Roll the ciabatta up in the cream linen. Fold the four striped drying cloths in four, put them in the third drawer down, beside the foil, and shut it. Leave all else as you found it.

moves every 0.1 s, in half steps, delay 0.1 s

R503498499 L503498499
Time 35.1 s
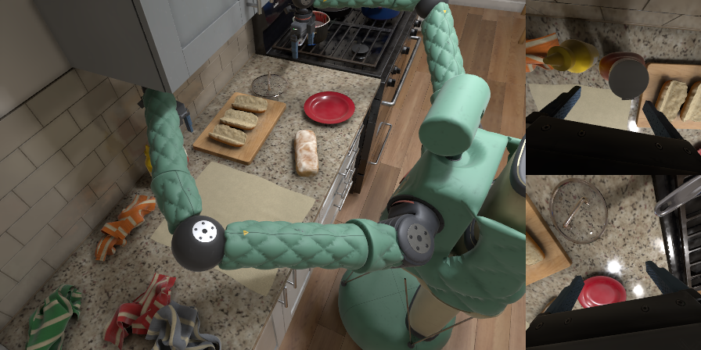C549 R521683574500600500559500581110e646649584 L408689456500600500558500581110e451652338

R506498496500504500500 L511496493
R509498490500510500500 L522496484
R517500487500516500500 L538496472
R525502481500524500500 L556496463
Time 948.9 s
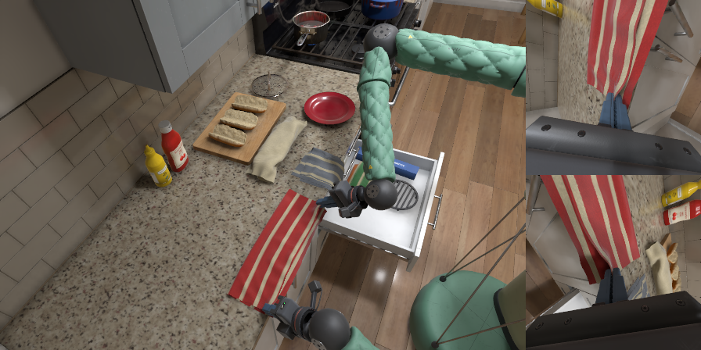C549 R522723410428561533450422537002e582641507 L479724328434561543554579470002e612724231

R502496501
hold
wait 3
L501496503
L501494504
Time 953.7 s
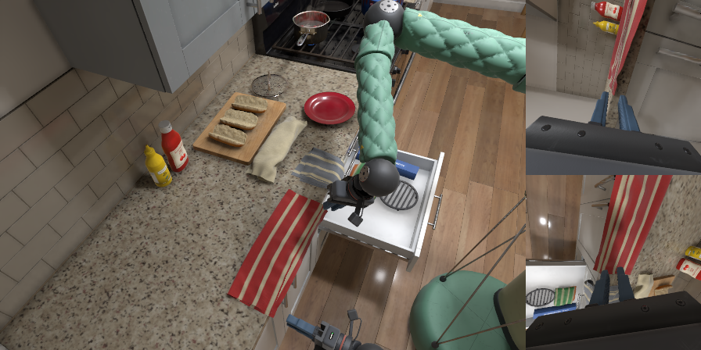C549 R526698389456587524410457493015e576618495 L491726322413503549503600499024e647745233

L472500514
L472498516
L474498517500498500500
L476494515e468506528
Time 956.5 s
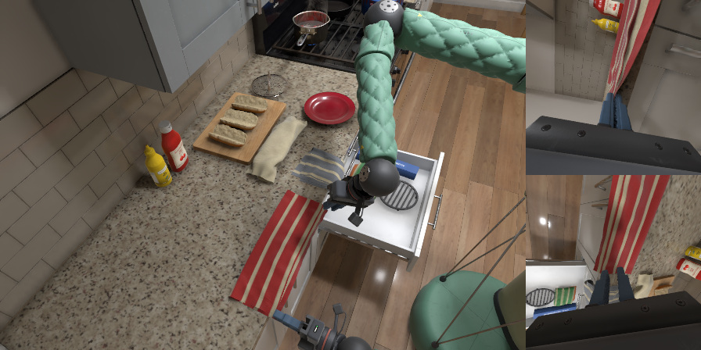C549 R526698389456587524410457493015e576618495 L484726325413503549503600498002e640745236

hold
hold
hold
hold
L501496503500498500512
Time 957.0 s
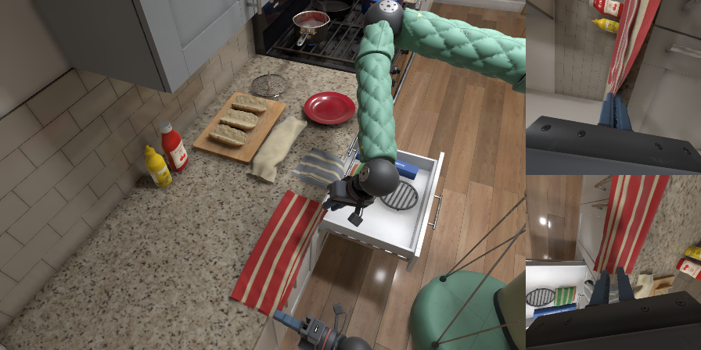C549 R526698389456587524410457493015e576618495 L484726325413503549503600498002e641745236

L501494503
hold
hold
hold
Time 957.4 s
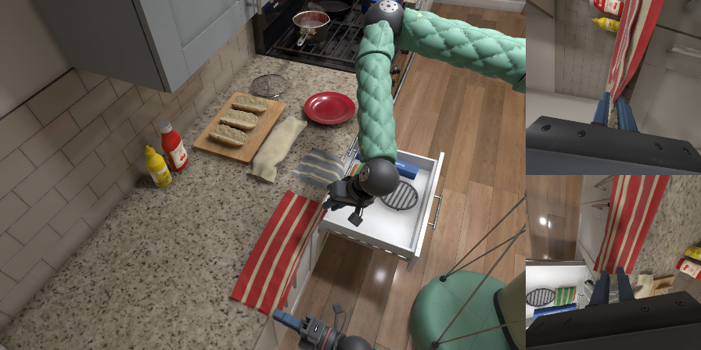C549 R526698389456587524410457493015e576618495 L484726325412503548503600499014e641746237

hold
hold
hold
hold
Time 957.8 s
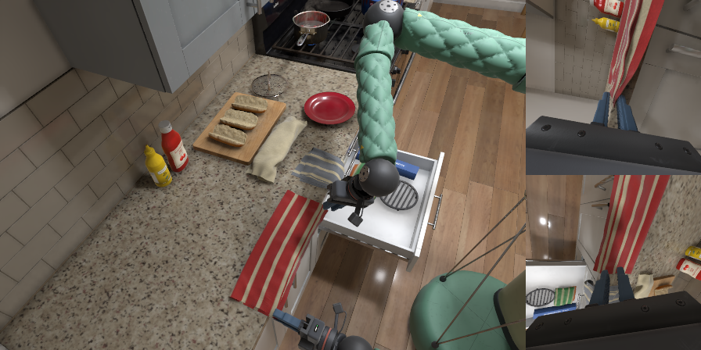C549 R526698389456587524410457493015e576618495 L484726325412503548503600499014e641746237

hold
L499496502
L497496503
L494496506
L491496510
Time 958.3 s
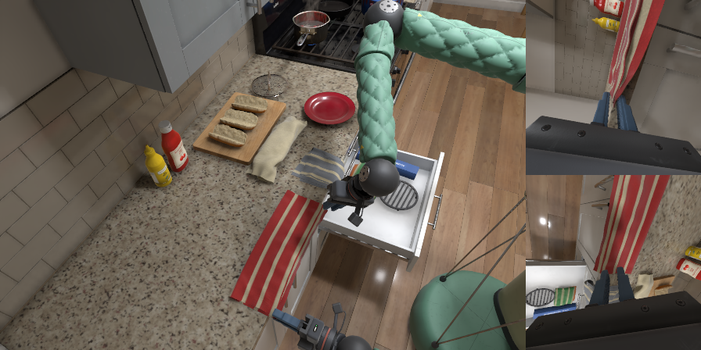C549 R526698389456587524410457493015e576618495 L484726326412503548503600499014e640746238

L493494508
L496494505498502499500
hold
L502496501500500500500
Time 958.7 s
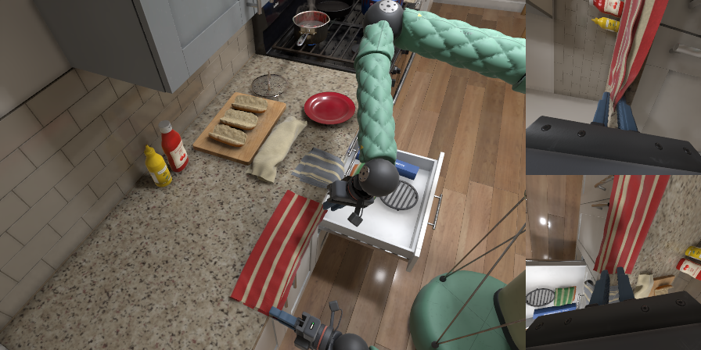C549 R526698389456587524410457493015e576618495 L482725327413504549503600498014e638744237

hold
hold
hold
hold
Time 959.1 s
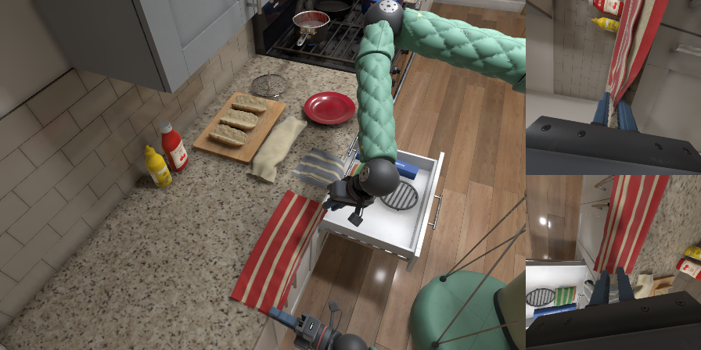C549 R526698389456587524410457493015e576618495 L482725327413504549503600498014e638745238

hold
L501498503500500500486
hold
hold
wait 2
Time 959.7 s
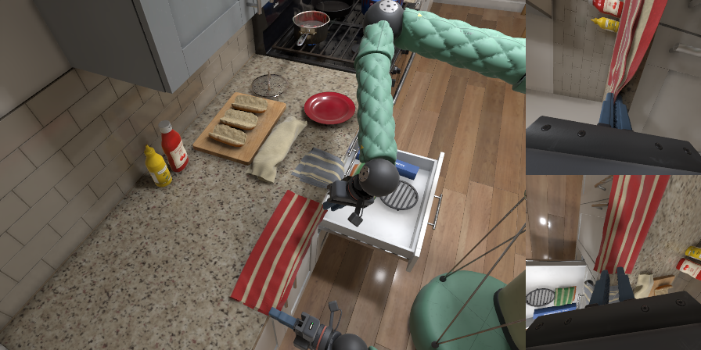C549 R526698389456587524410457493015e576618495 L482726327413504549504600498003e638745238

hold
hold
hold
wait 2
R496490499501494498517 L503492503495500503500
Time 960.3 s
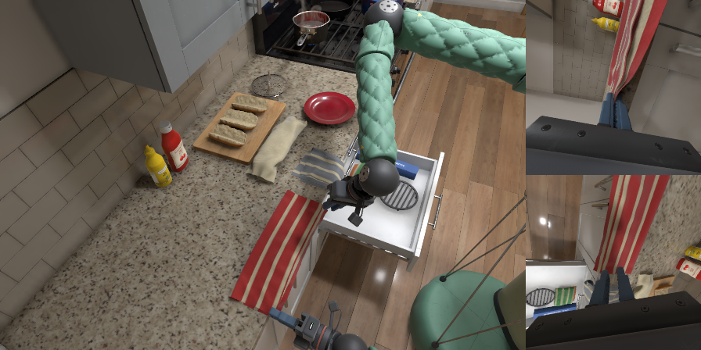C549 R526698389456587524410457493015e576618495 L482726327413504549504600498003e638745238

R487482494502490494500 L503484503489500507500
R481474488502484488500e495486488 L503476505484500512500
R474468481503478484500 L504470506477500514500
R469464478503476484500 L506466508474500515500e480490496
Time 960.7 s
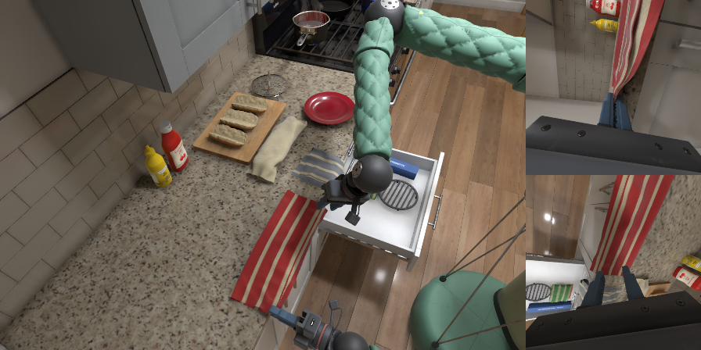C549 R521693386461590521408464481032e576614493 L482722327412503548496599486003e636743236

R468464475504474482500 L506466508472500516500
R468468475504472482500 L507466511472500516500
R468472475504472482500 L507466511472500516500
R469476473501476484500 L507466511472500516500
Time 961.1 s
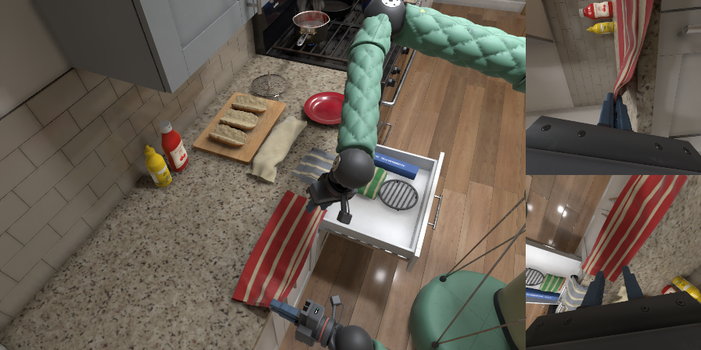C549 R513687380470594517410478462032e573612488 L483715329412503547485593466003e634741234

R465476472499476485500 L510462514472500516500
R465480472498476487500 L511464518470500516500
R467480473498476487500e481506460 L511466518470500516500
R465480472498474487500 L513464519470500516500
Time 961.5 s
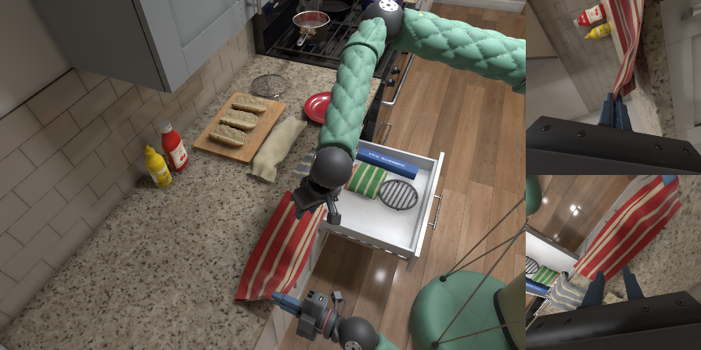C549 R505683374479597511417488446032e570612481 L485708332412503547474580446003e630736231

R469484471500476487500 L513468519472502516500
R474490471500476487500 L510470520472502516500e476482496
R474490469498476487500 L510472520472500516500e477484499
R478494470497480491500 L513478519472500516500e477482495
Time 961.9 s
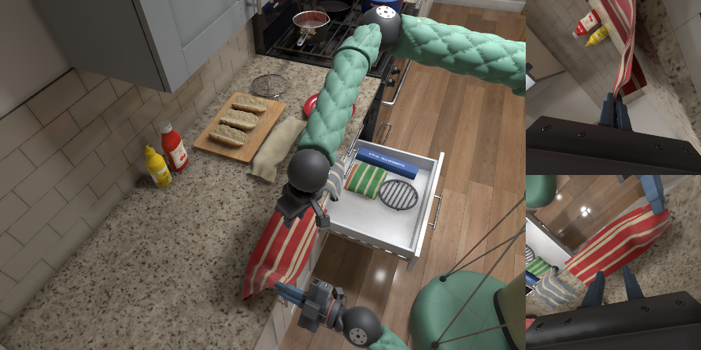C549 R498680367487599507427496431032e567613473 L487702336411502546465563431003e626732229

R482498471498484493500 L513478519472500516500
R482498471497486495500 L513478519472500516500
R483498469497486495500 L511482518470500516500
R482500471497486495500 L510482516470500516500
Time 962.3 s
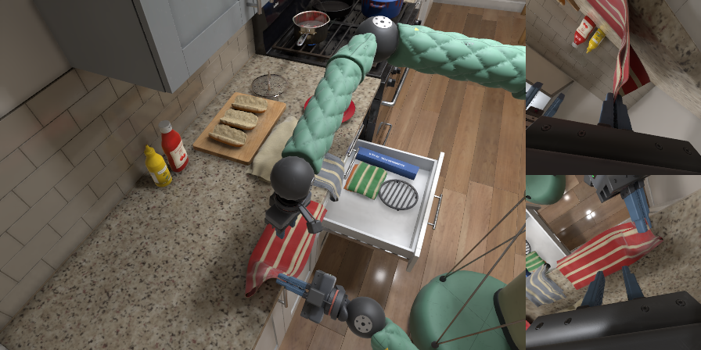C549 R494681360492600504436498423032e564616466 L489698340411501546459542419003e623728226

R484500472497486495500 L511482518472502516500
R486502472498486493500 L512484521472502516500
R486502472498486493500e486522451 L511486518472500516500
R488504473496486494500e487518454 L512488516472500516500
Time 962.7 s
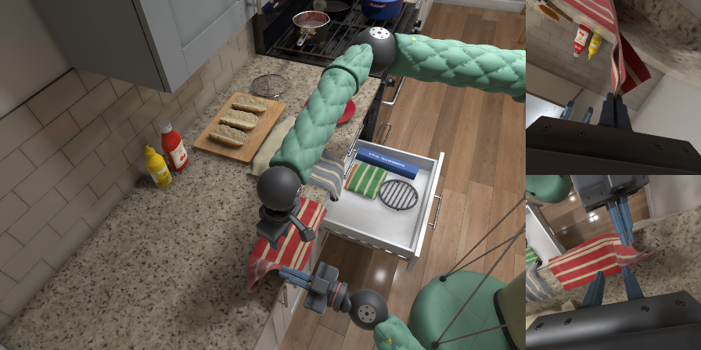C549 R489682353497600502444500417032e561619458 L491696343411500546455519413003e619723224

R488504477497486497500 L512490516472500514500
R493504483497490497500 L508492513480500510500
R497502489499494497500 L507494511487500506500
R499500496 L506496508492500504500
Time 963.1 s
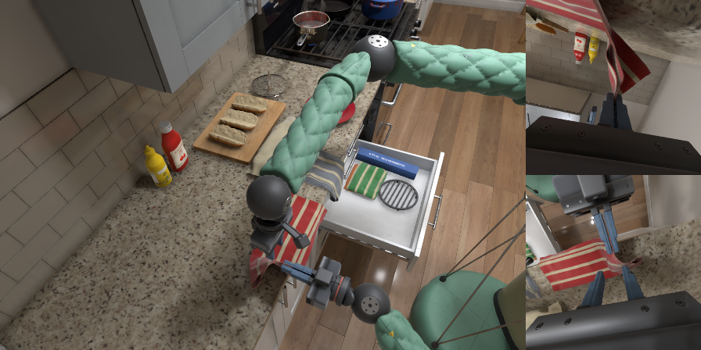C549 R487683349500600500451500413032e560621453 L492695345411500546454501411003e616719223

R502498501500498500500
hold
hold
hold
hold
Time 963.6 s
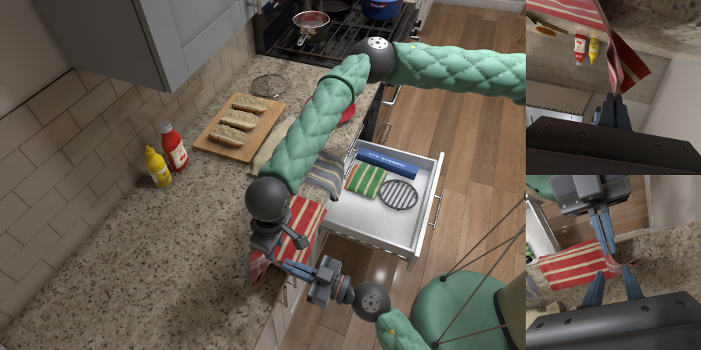C549 R487683349500600500452500412032e560621453 L492695346411500546454500411003e616719222

R504504499
R505512497
R506522496
R506528496
R508532496
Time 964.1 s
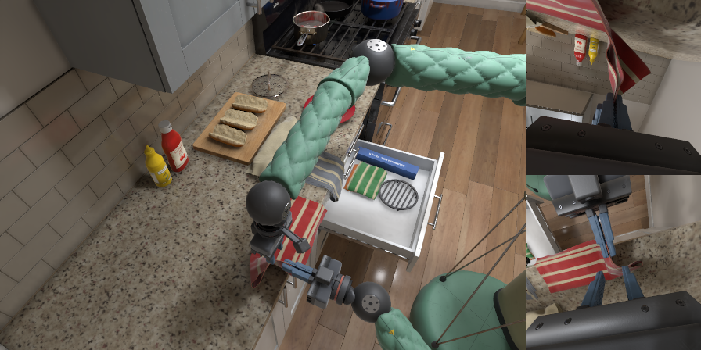C549 R487688347500600500452500412032e560624452 L492695346411500546454500411003e616719222

R504532499
R504536501500502500500e497524484
R503536503
R503534503
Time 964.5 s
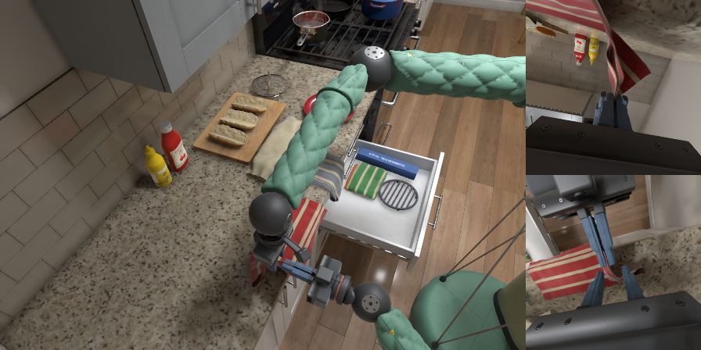C549 R488696347500600500451500413032e559628452 L492695346411500546454500411003e616719223

R504532501
R504524501
R504516501
hold
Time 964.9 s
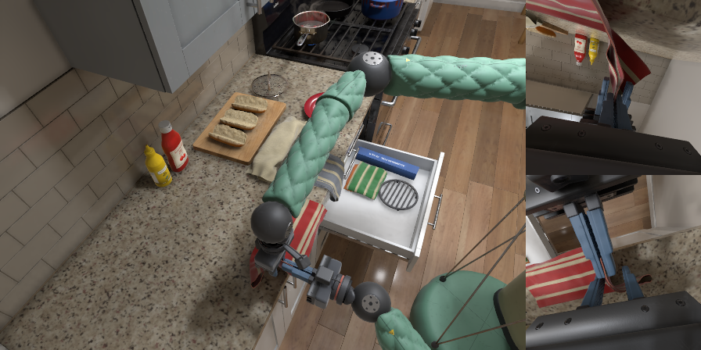C549 R488703347500600500451500413032e559631452 L492695346411500546454500411003e616719222

R501498503
R501496503
hold
R501496503499500502492
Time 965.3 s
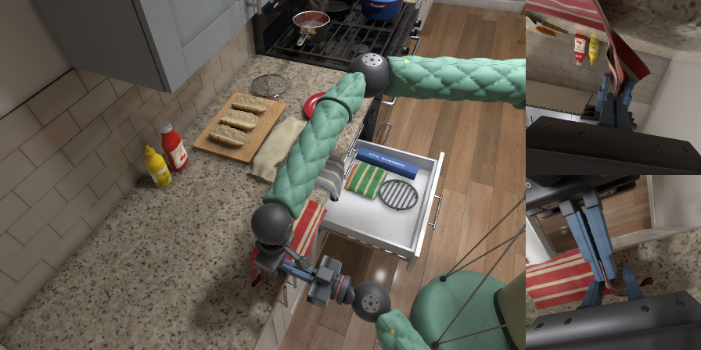C549 R488703347500600500451500413032e559632452 L492695346411500546454500411003e616719222

R499496504
R495498509
R489498513
R484498516
